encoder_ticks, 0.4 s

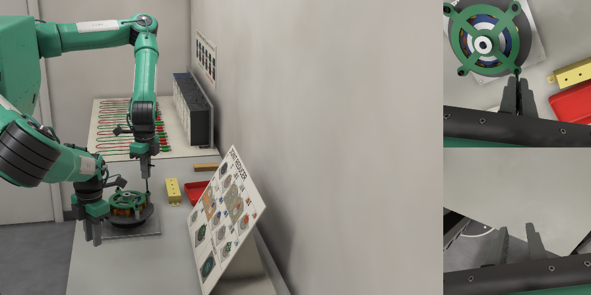R joints 80 54 -124 131 56 -64 43, 347 -239 121, -1 0 -100, 70 -72 -1, 26. L joints 95 24 -127 113 -100 57 -116, 463 94 155, 0 0 -100, 44 90 0, 5. Torso joints 814. Base. Camera 609 -1414 843, 6 93 -37, 100 -6 1
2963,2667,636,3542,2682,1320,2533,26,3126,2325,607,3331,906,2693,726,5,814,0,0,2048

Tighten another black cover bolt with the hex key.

2965,2668,636,3544,2684,1319,2532,26,3091,2344,654,3329,892,2734,1343,0,812,0,0,2048
